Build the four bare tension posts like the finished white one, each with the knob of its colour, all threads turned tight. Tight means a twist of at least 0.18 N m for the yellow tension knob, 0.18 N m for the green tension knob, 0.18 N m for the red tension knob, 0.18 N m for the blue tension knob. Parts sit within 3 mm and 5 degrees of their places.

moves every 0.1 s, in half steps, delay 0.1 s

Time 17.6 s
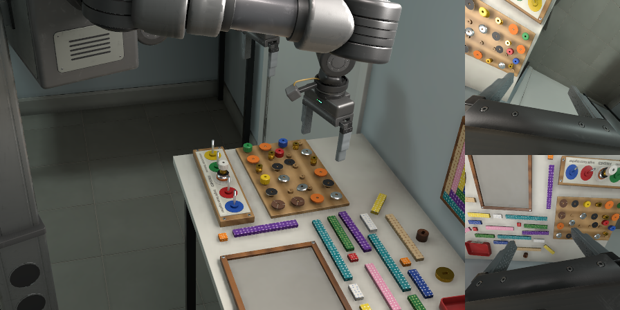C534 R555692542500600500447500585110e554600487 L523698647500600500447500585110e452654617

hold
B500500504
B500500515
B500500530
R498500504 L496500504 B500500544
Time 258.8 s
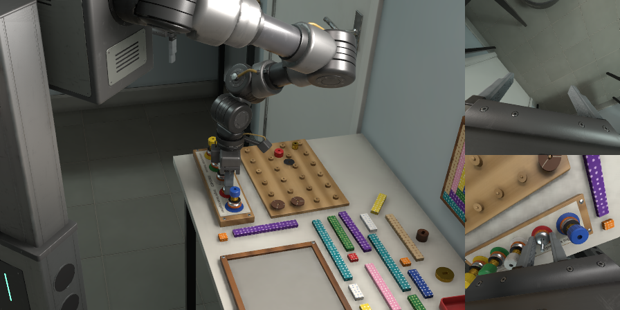C534 R505744569500600500503500400028e554642547 L448713687500600500412500547110e401669625

hold
hold
hold
hold
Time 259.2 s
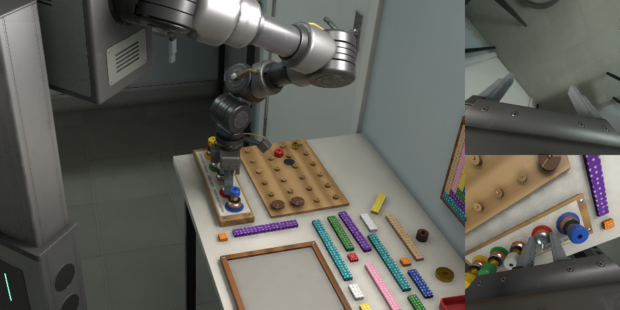C534 R505744569500600500503500400028e554643547 L448713687500600500412500547110e401669625

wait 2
R500500500
R500486500
R500462500
R504442502500496500500
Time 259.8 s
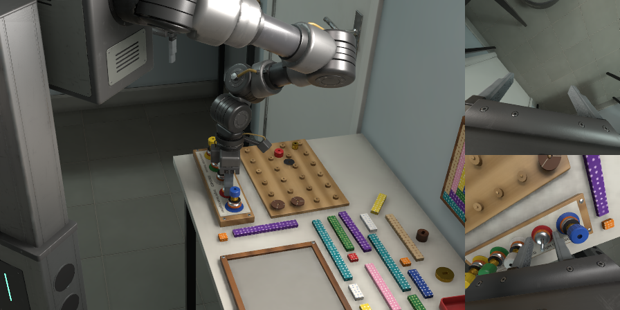C534 R505743569500600500503500400039e554642547 L448713687500600500412500547110e401669625

R506434506500488500500e517452515
R521444521500468500500e517448515
R542466540500444500500e516452509
R563490559498424500500
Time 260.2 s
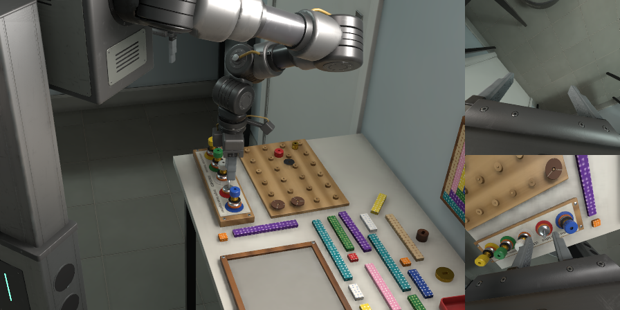C534 R507731571500600500513500401039e557634550 L448713687500600500412500547110e401668625

R575504570500412500500
R580514576500404500500
R580520574500402500500
R578524576500402500500e488480535
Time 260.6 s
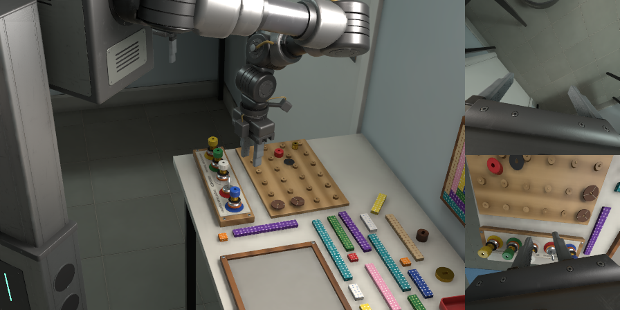C534 R521731584500600500565500424039e559627551 L448713687500600500412500547110e401668625

R578526574500402500500e482484543
R574524574502406500500e478488547
R569524565502414500500e476498541
R557518553502434500500e479510529
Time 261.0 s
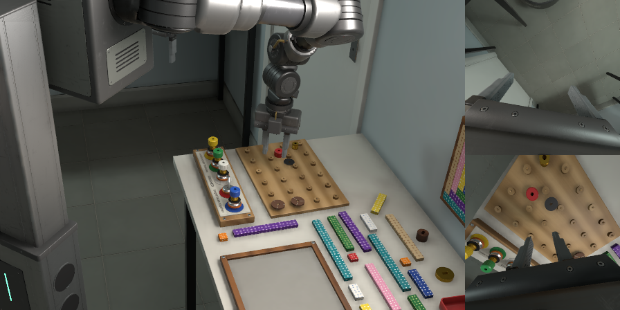C534 R537737599500600499598500482039e555624559 L448713687500600500412500547110e401669625

R542514538500458500500e481516519
R523508521500480500500
R509502510
hold
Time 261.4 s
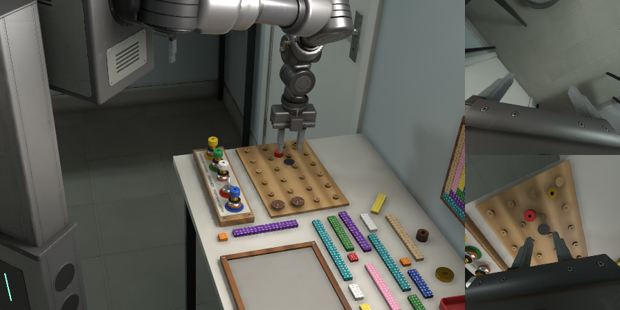C534 R546740607499600499599501515039e551626564 L448713687500600500412500547110e401669625

hold
R500502498
R500514498
R500530498
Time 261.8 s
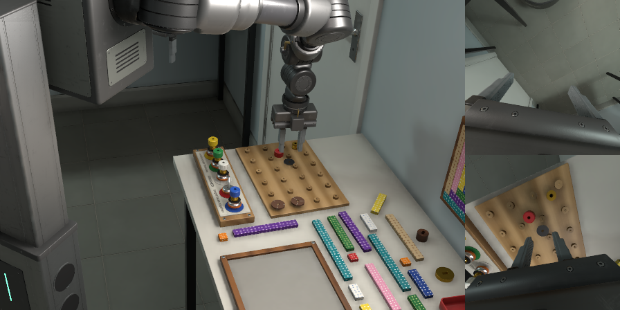C534 R546740608500600500599500515039e551626564 L448713687500600500412500547110e401669625

R500540500
R500542500
R500534500
R500524498
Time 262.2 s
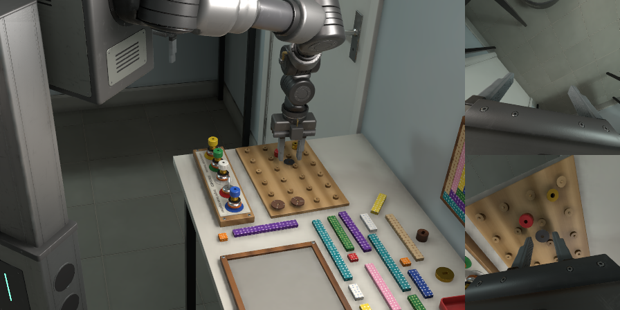C534 R546748608500600500599500515039e548632566 L448713687500600500412500547110e401669625

R500512500
hold
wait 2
R500498500500500500461
hold
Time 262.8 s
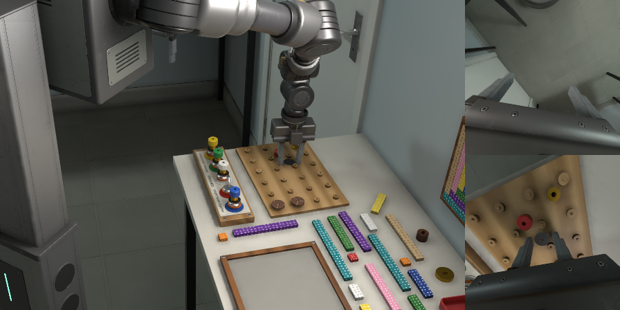C534 R546750608500600500599500515039e547634566 L448713687500600500412500547110e401669625

hold
hold
hold
hold
R500488500
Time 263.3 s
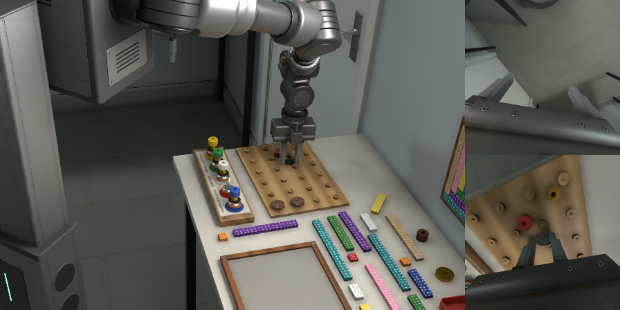C534 R546750608500600500599500515028e547634566 L448713687500600500412500547110e401669625

R500466500
R490450494
R475446477
R454452456500500502500
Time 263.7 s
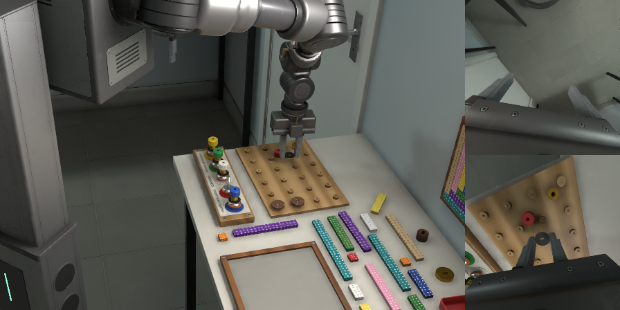C534 R545743607500600500599500515028e550630565 L448713687500600500412500547110e401669625

R433460437500500506500
R416470422498500508500
R414472418498500508500e524488463
R414476418498500508500e518494469
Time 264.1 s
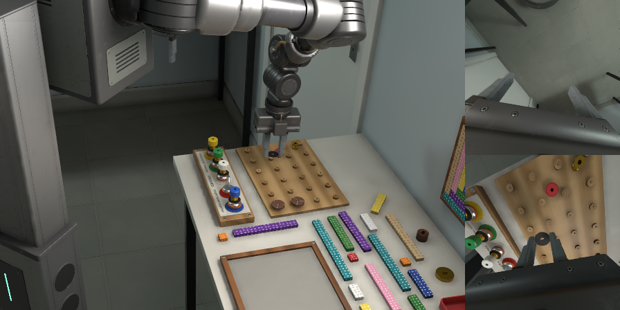C534 R531735594497600500599503515028e557624556 L448713687500600500412500547110e401669625

R412480418498500508500e513500473
R414488420498500508500e507512478
R420498424500500508500e501520482
R431504435e497526488
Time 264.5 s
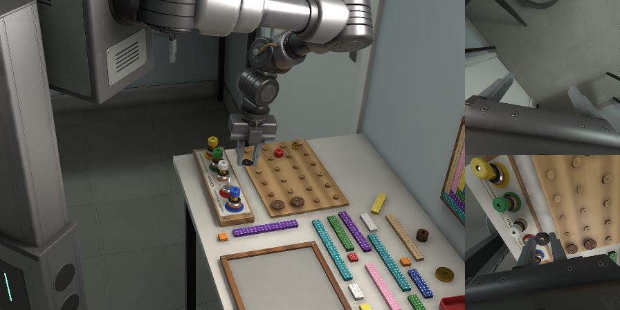C534 R514732577492600499599508515028e560624551 L448713687500600500412500547110e401669625

R450506453
R471504473498498502500
R489502489
hold
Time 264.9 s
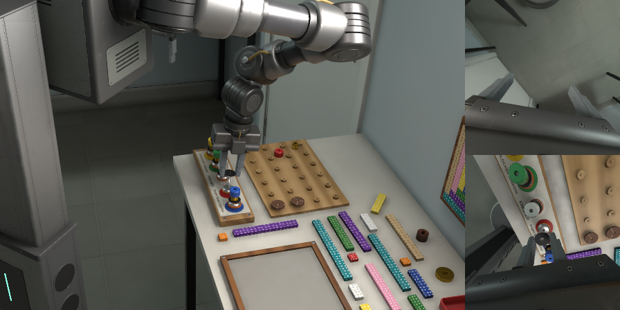C534 R505733569490599498598510516028e559629549 L448713687500600500412500547110e401669625

hold
hold
R500502500
R500506500
R500510498
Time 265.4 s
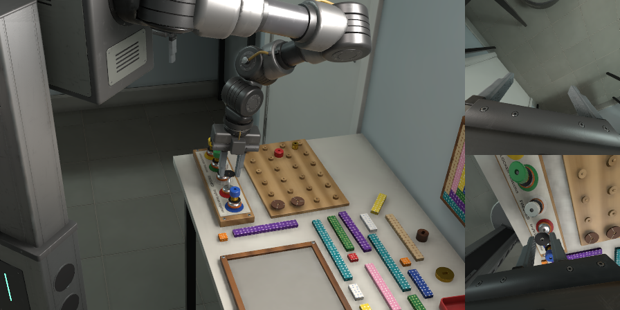C534 R505733569490599498598511516028e559629549 L448713687500600500412500547110e401669625

R500512498
R500512498
R500512500
R502512500
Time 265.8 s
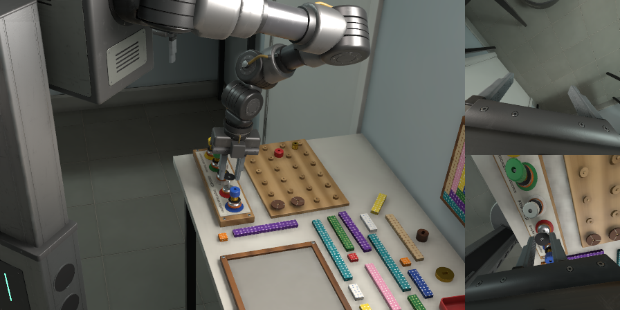C534 R505736569490599498598511516028e559631549 L448713687500600500412500547110e401669625

R502512500
R502512500
R502512498
R502512498500502496500
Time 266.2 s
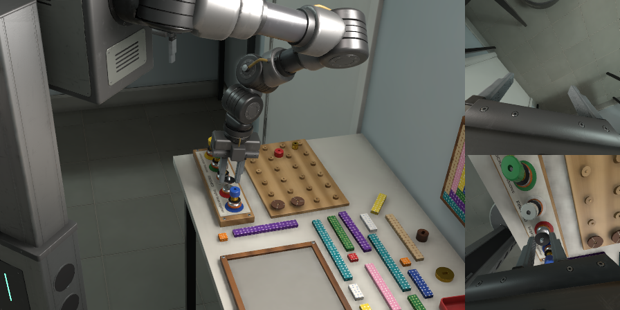C534 R505738569489599498598511516028e558632549 L448713687500600500412500547110e401669625

R500512498500502492500
R500512500503500488500
R500512500503500488500
R500512500502500490500
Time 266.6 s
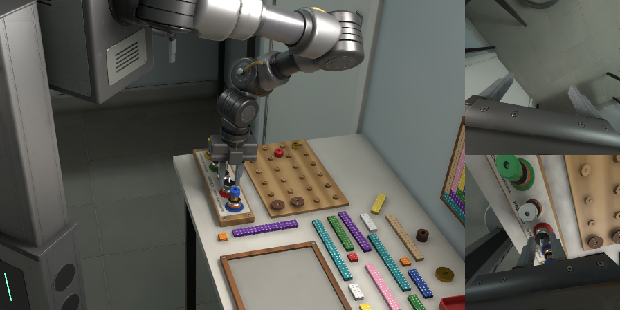C534 R505740569495600499599505515028e557634550 L448713687500600500412500547110e401669625

R500512500500500492500
R498510498
R498508500500500498500
R500504500
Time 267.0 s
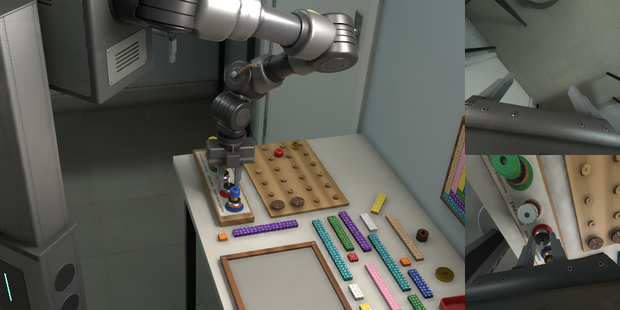C534 R505742569500600500599500515028e554637553 L448713687500600500412500547110e401669625

hold
R500500500
hold
hold
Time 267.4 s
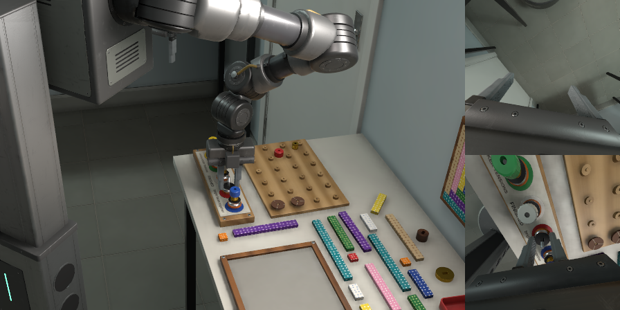C534 R505742569500600500599500515028e554637553 L448713687500600500412500547110e401669625

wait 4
R500504500
hold
hold
hold
R500500500
hold
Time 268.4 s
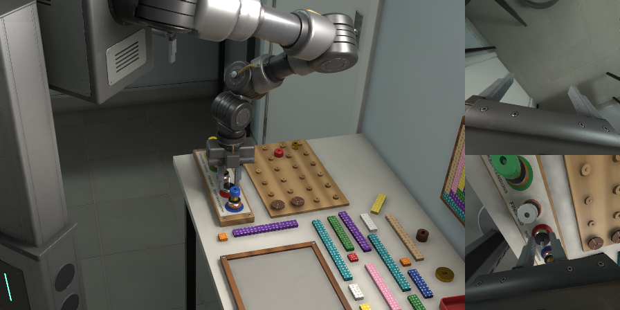C534 R505742569500600500599500515028e554637553 L448713687500600500412500547110e401669625

hold
hold
R500500500500500500510
R500500500500500500508
hold
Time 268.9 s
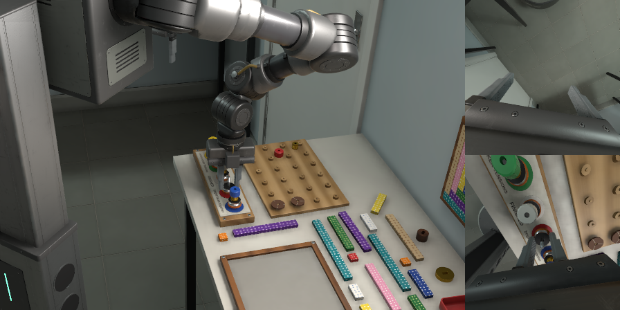C534 R505743569500600500599500515034e554637553 L448713687500600500412500547110e401669625

hold
hold
R500484500
R500460500
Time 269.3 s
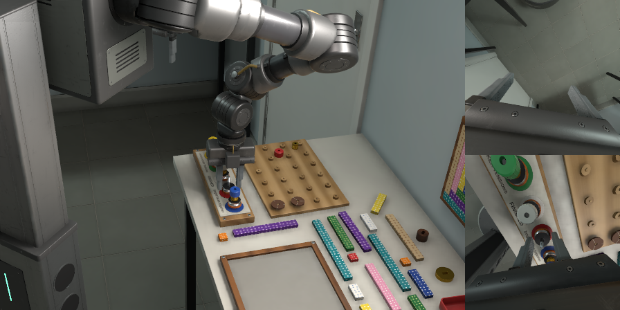C534 R505743569500600500599500515036e554637553 L448713687500600500412500547110e401669625

R504444506
R509442512500502500500
R526456533500508500500
R549476560500514500500
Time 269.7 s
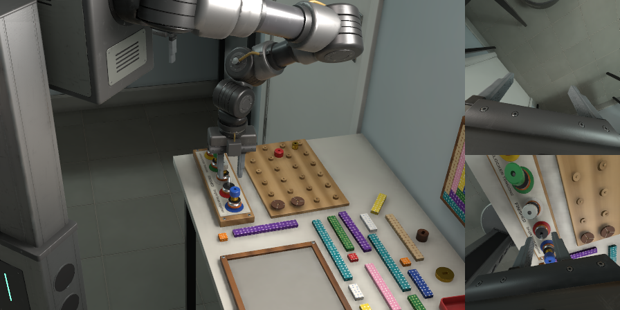C534 R506733570500600500599500515036e557630554 L448713687500600500412500547110e401669625

R566496581500516498500
R572508588500518500500e497480516
R572514592500518500500
R572516592500518500500
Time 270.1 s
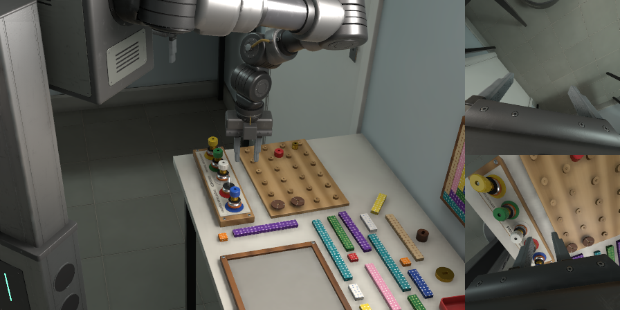C534 R518731584500600500600500504036e558625555 L448713687500600500412500547110e401669625

R570516590500516500500
R572518590500518498500
R572520590502518498500
R570520590502518498500
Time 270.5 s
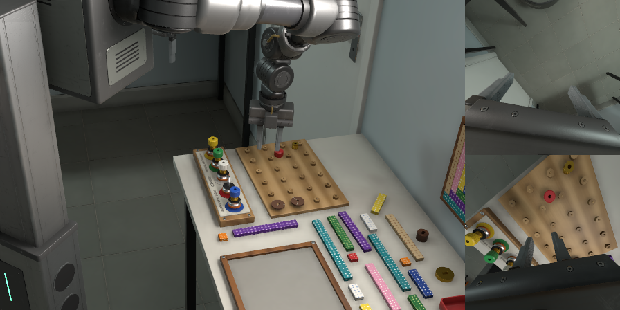C534 R532734603500600499600500492036e554625562 L448713687500600500412500547110e401668625

R568518585500516500500
R564518579500516500500
R553514563500512498500
R538512546502508498500
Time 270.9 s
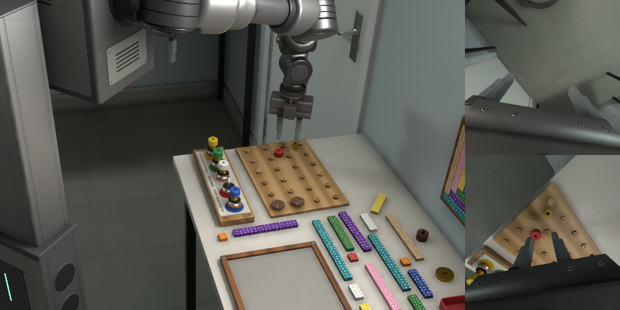C534 R546738620499600500598501480036e543630573 L448713687500600500412500547110e401668625

R521506525
R509502510
R504500502500500498500
hold
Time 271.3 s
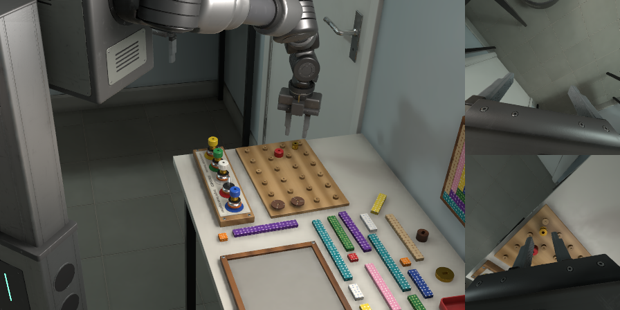C534 R551739627499600500597501477036e535633579 L448713687500600500412500547110e401668625

hold
R500512498500500500491
R500526498
R500538498
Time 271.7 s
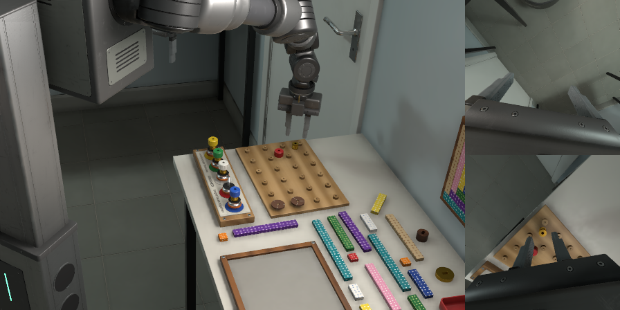C534 R552740627500600500597500477036e535634579 L448713687500600500412500547110e401668625

R500538500
R500532498
R500522500500500498500
R500512500
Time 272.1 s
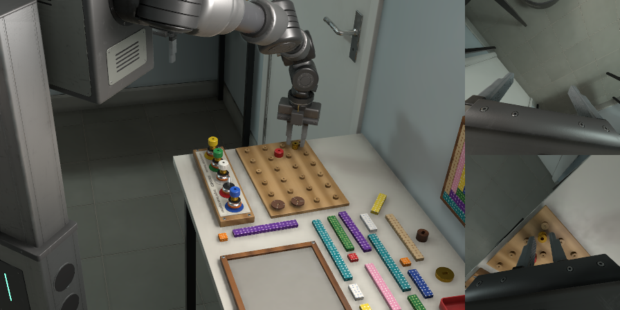C534 R552747626500600500597500477027e527641581 L448713687500600500412500547110e401668625

hold
hold
hold
R500500500500500500473
hold
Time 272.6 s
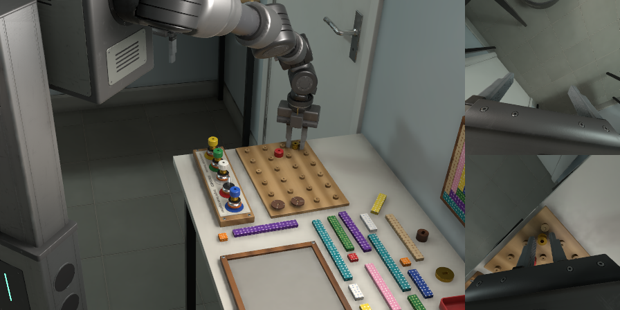C534 R552749626501600500597500477027e524644582 L448713687500600500412500547110e401668625

hold
hold
hold
hold
R500488498
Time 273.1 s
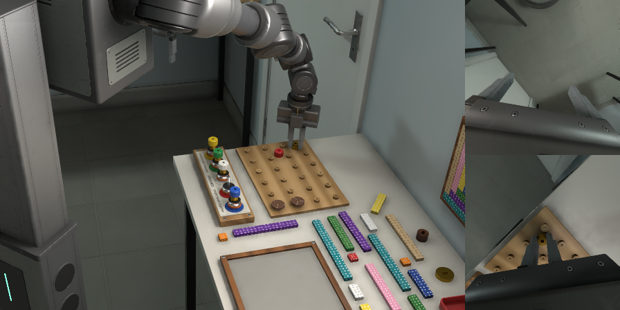C534 R552749626500600500597500477017e524644582 L448713687500600500412500547110e401668625

R500468500
R494452494
R485446481
R468454460500500502500
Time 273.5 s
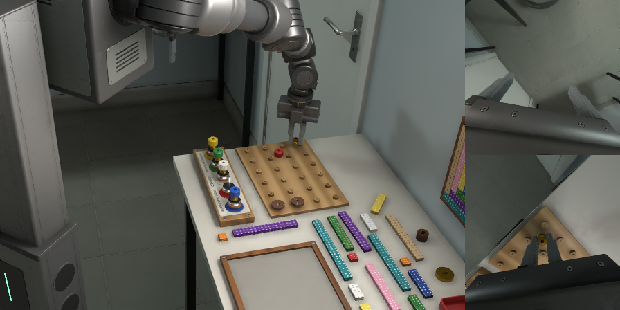C534 R551744626501600500597499477017e532637579 L448713687500600500412500547110e401668625

R449466437
R434476419500500504500
R428480412e559476433
R426482410500500504500
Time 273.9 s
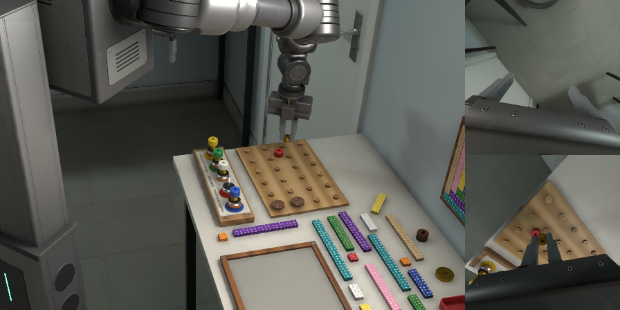C534 R543736615500600501597500476017e548629567 L448713687500600500412500547110e401668625

R426484408500500504500
R426484410500500504500
R426484410500498504500
R426486410498498504500
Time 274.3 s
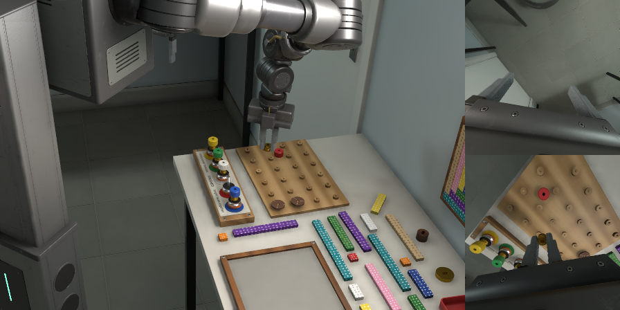C534 R528733597499600502597502476017e557627555 L448713687500600500412500547110e401669625

R428492410498500504500
R432498415500500504500
R436504419e501520480
R447506435500500502500
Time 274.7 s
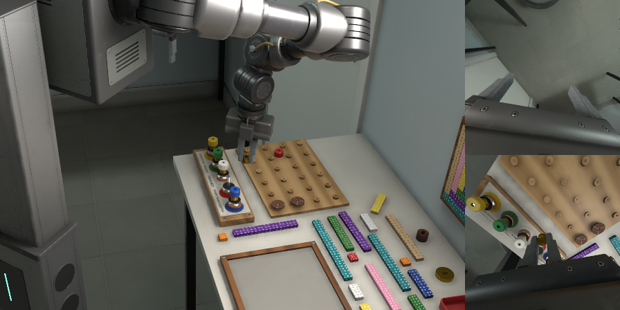C534 R514731579496600501597504477017e559630548 L448713687500600500412500547110e401669625

R462506454
R477504473
hold
hold
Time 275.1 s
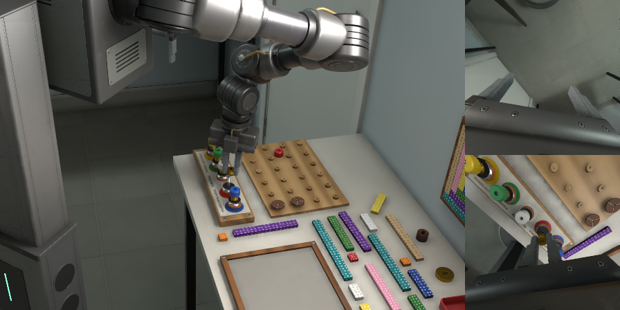C534 R506732569495600501597505477017e559633546 L448713687500600500412500547110e401668625

hold
R500502502
R498506502
R498510500
